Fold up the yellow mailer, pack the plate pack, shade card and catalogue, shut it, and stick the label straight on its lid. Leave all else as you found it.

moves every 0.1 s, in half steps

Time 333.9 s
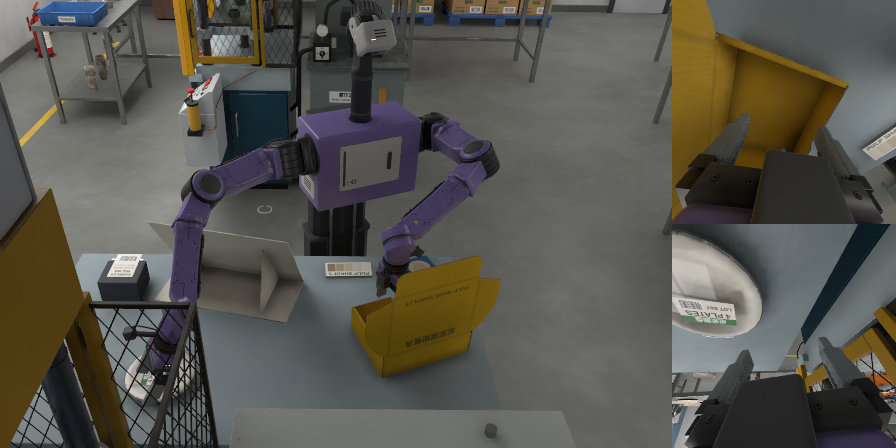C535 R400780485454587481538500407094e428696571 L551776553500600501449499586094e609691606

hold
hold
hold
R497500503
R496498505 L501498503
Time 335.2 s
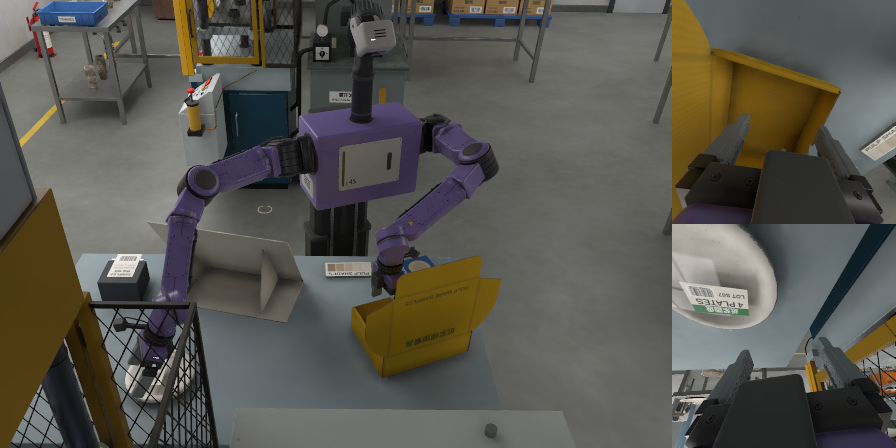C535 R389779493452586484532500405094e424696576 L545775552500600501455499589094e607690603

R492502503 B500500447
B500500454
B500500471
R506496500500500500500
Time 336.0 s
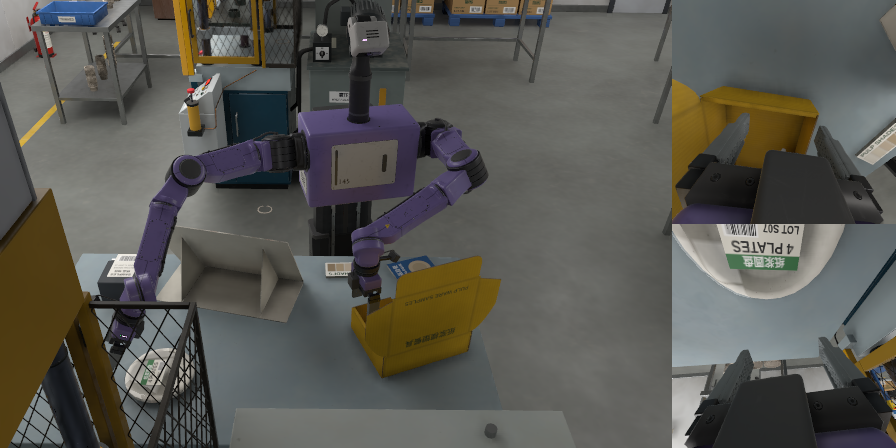C535 R370780510451587489521500402094e413696590 L532775551500600501465499594094e598690592

hold
hold
hold
R505536497
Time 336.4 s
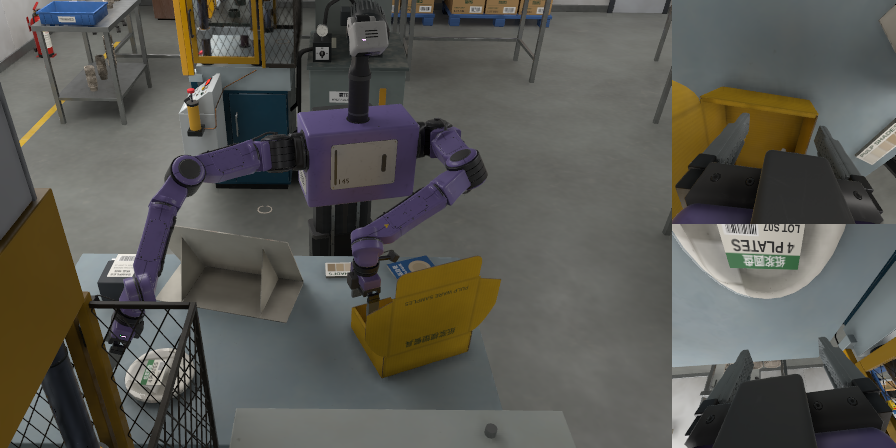C535 R370780510451587489521500402094e413696590 L532775551500600501465499594094e598690593

R503574495
R503598495
R503592495
R506576499
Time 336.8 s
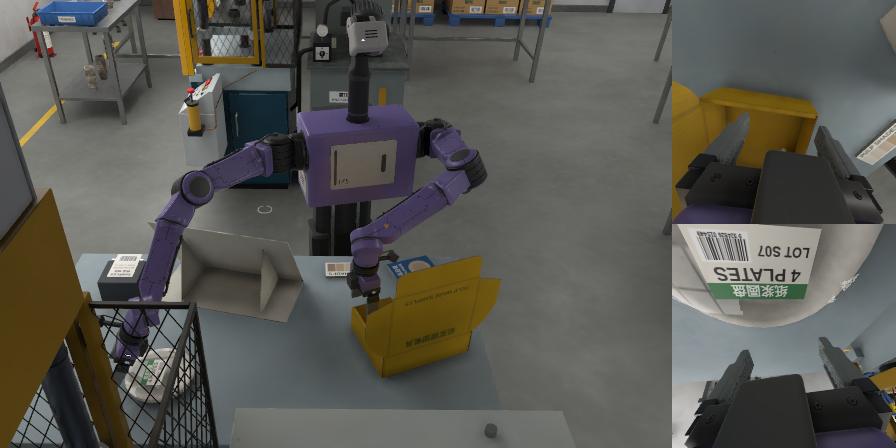C535 R371797509451587490521501402094e419703583 L532776551500600501465499594094e598690593

R510560502
R521536507
R535518508
R553504511e490476508
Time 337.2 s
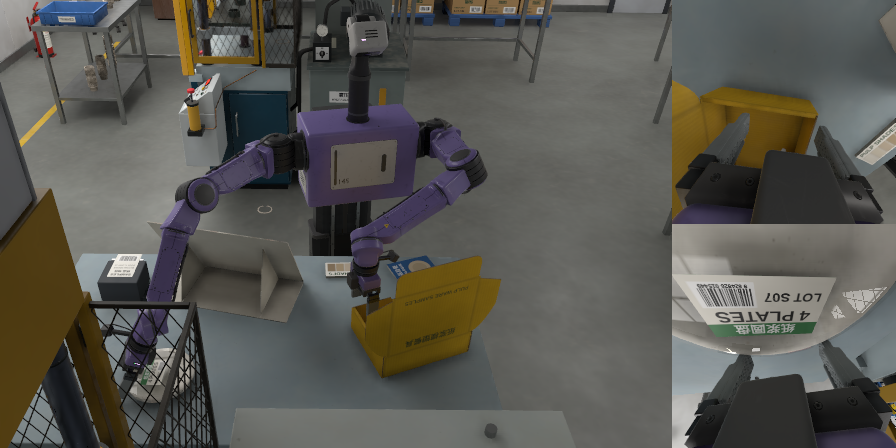C535 R375803510451587489521500402094e421706581 L532775551500600501465499594094e598690592

R569500514500500498500
R586500519501500496500
R596500521501498494500
R604500523502498490500
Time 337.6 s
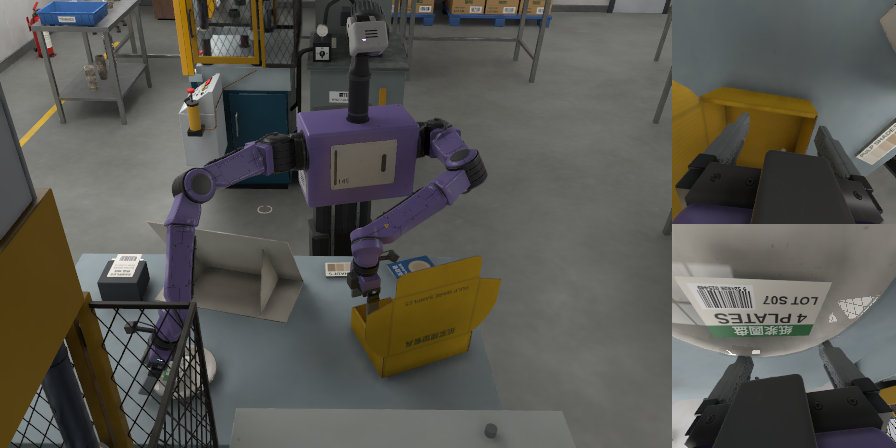C535 R391803513453588489522500402094e420701582 L532775551500600501465499594094e598690592

R609500524503498486500e494474509 L496500499
R614500523505496481500e494480507 L472506489
R616502524507496479500e497488503 L447514479
R616502522508494477500e500488502 L445528479
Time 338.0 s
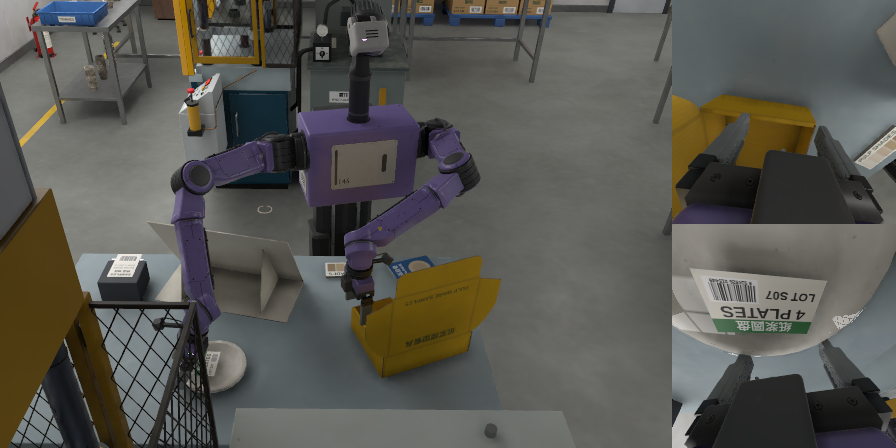C535 R412803517464593491524500403094e419696583 L526777549500600501465499594094e593692592

R617502520508494477500e502490500 L461542484
R616502522506494477500e505490497 L481554491
R618500522505496479500e511494490 L495560497
R616500522507494479500e513492491 L500564500
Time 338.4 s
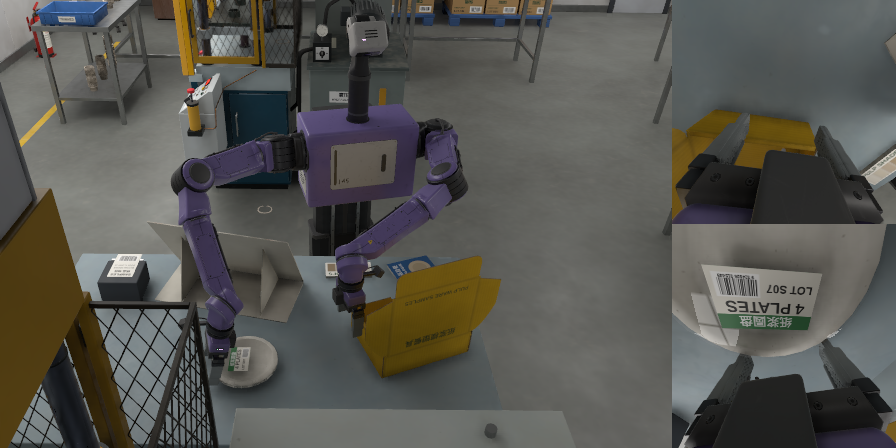C535 R433804521477597493527500404094e420695583 L522787547500600501465499594094e586699591

R615500519507494479500e518496484 L500566502
R611500518507494481500e521498482 L500566502
R610500520507494481500e523496481 L500562500
R612500521507492481500e523502481 L502556500
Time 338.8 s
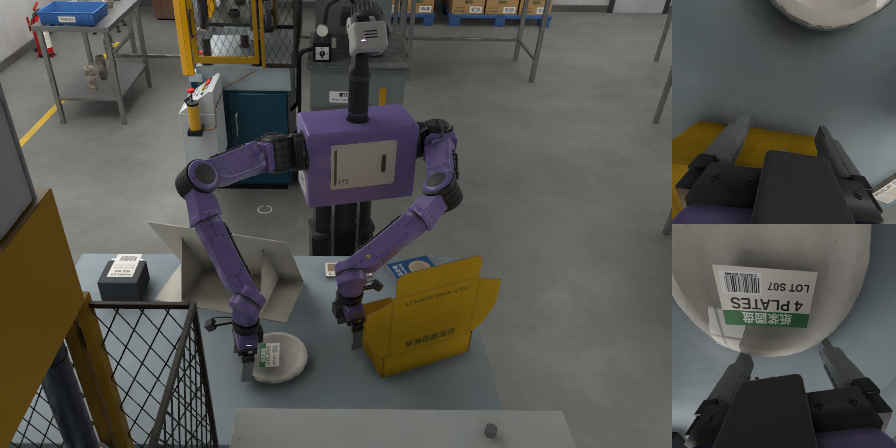C535 R453804525489599497531500405094e423694580 L522799547500600501465499594094e584707591

R610500520507492481500 L502546500
R603500518506494483500 L502530500
R590500518505496487500
R574500516502498490500
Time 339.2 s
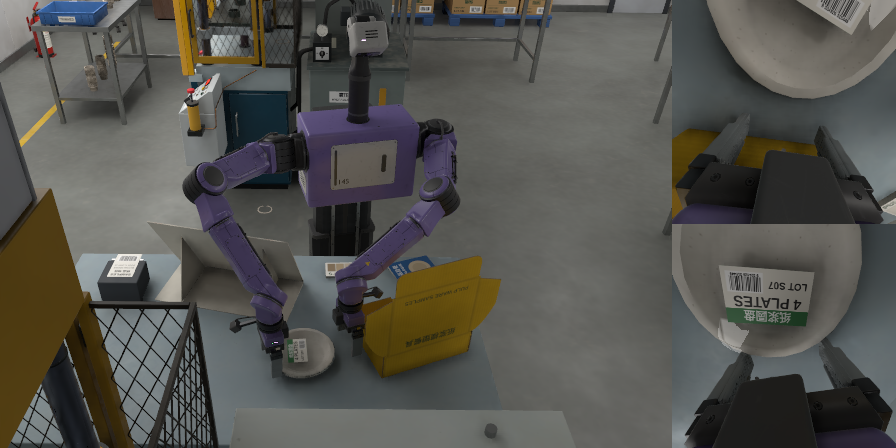C535 R471804528498600500535500406094e429694576 L523804547500600501465499594094e582711592

R557500512
R534498506
R516500504
R502500500500500500500
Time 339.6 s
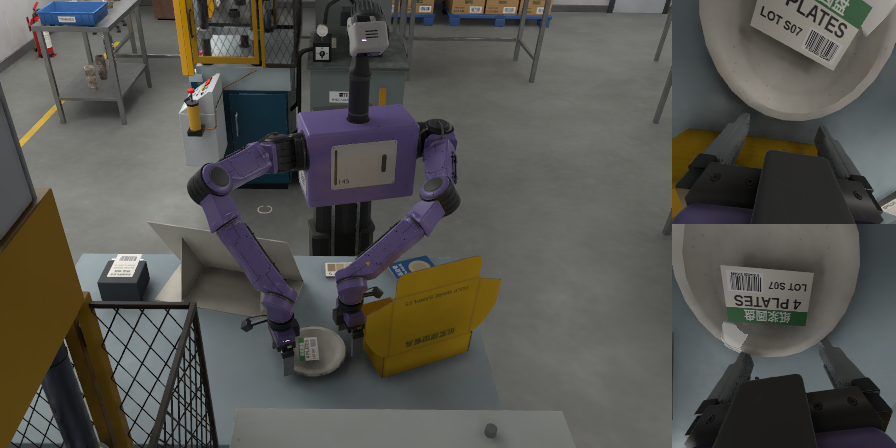C535 R477804529500600500535500406094e432693573 L523804547500600501465499594094e582711592

hold
hold
R498498500 L489498495
R498498501 L478498489
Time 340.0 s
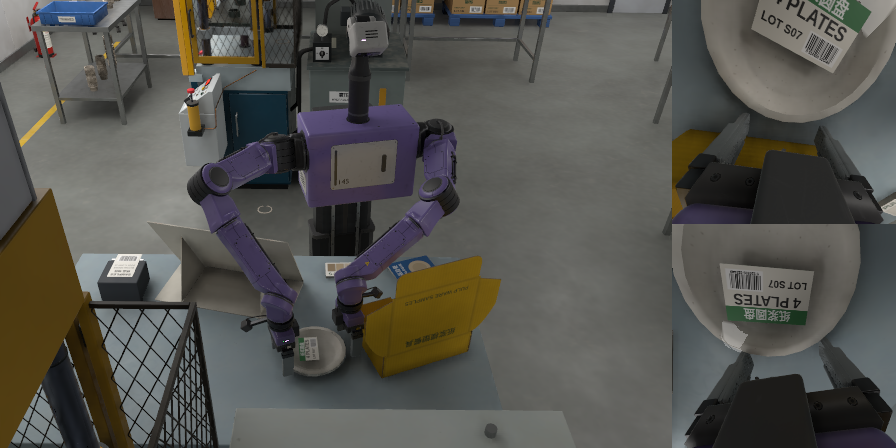C535 R477804529500600500535500406094e432693573 L522804547500600501465499594094e582711592

R501498502 L474500490
R507500504 L478500491
R509500504
hold
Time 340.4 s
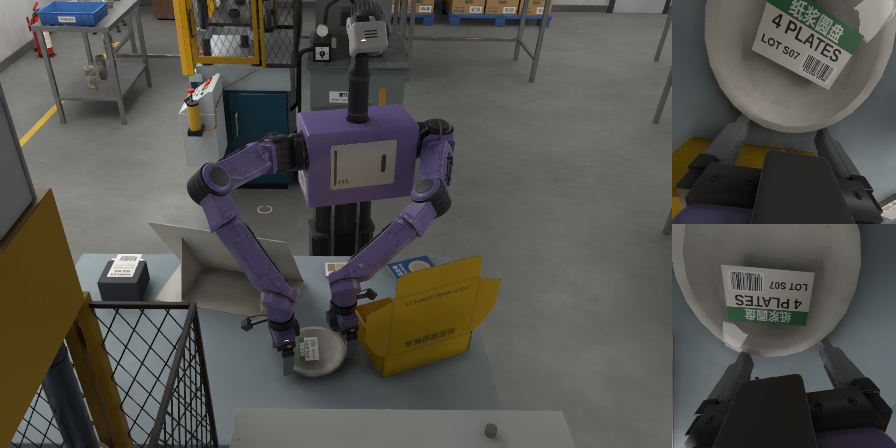C535 R477804530500600500534500406094e432693573 L519804545501600501464499593094e577713593

hold
hold
hold
R506474501e488496507 L494474501
